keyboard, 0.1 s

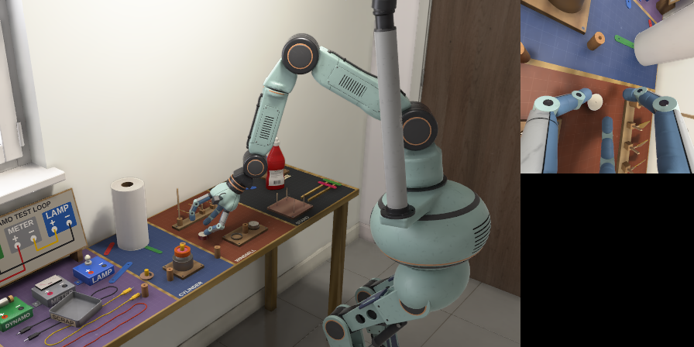R -172 969 1724, -63 77 -7, -47 -32 82, 52, tips 0 -34 146, 29 17 146, -29 17 147. Camera 1021, 0 42 91, 100 0 0

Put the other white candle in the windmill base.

-
